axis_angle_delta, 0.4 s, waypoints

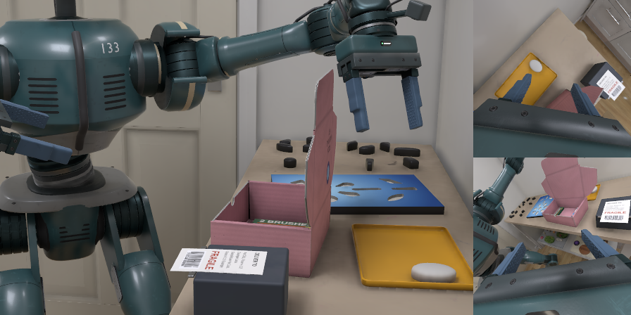R 439 -97 216, -19 91 -38, 97 11 -23, 110. L 596 349 232, 41 -3 -91, 0 -100 3, 78. Base. Camera 1388 -214 411, -90 37 -24, 38 92 0

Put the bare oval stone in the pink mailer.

right position: 0.0 0.0 0.0
left position: 4.8 5.6 -14.4; rotation: -0.01 -0.21 -0.98 28.1
base: 0.0 0.0 0.0
